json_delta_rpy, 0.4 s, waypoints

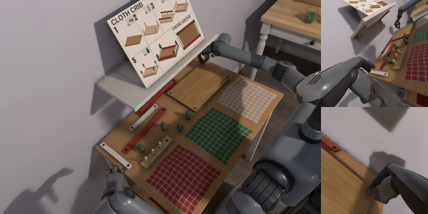R 752 -387 49, 6 1 -100, 100 6 6, 0, tips 17 38 123, 24 51 124, 6 55 124, -14 43 56. L 483 487 147, 20 -16 -97, -78 57 -26, 96, tips 17 13 122, 29 -106 123, 6 -107 125, -18 -107 121. Base. Camera 65 584 1058, 49 -41 -77, -72 -69 -9

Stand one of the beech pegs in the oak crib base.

{"right": {"position": {"x": -0.3, "y": 1.0, "z": -2.7}, "thumb": {"thumb_x": 4.1, "thumb_y": 31.0, "thumb_z": -15.3}, "index": {"index_x": -0.9, "index_y": -13.8, "index_z": -6.7}, "middle": {"middle_x": 0.0, "middle_y": -23.0, "middle_z": -15.0}, "ring": {"ring_x": 0.1, "ring_y": 0.0, "ring_z": -0.1}}, "left": {"position": {"x": -0.1, "y": 0.0, "z": 0.0}}, "base": {"forward": 0.1, "left": 0.0, "turn_left": 0.0}}
